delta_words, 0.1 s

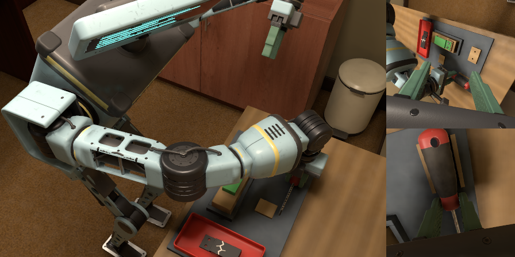R 266 936 595, 1 100 1, 88 0 -48, 26. L 190 685 810, -31 75 -58, 36 66 66, 60. Base. Camera 1821, 0 77 64, 100 0 0

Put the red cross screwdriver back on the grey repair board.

R down 4 away 1 tipaway 0 close 26 L right 0 B500500500
